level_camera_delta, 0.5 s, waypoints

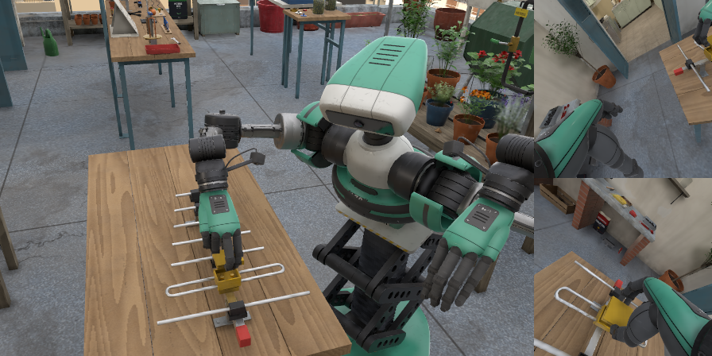R -62 610 724, 0 100 0, 30 0 -95, 41, tips 15 17 124, 24 73 125, 7 73 125, -10 43 56, -22 42 51. L 305 495 545, 0 100 0, 75 0 66, 96, tips 15 12 123, 21 -106 124, 4 -106 125, -13 -107 122, -28 -104 102. Base. Camera 758, 1 51 86, 100 -3 0

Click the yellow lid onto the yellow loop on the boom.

R499523499500500500486t502521495i499490498m500489497r500500500l501499501 L500500500 B500501500
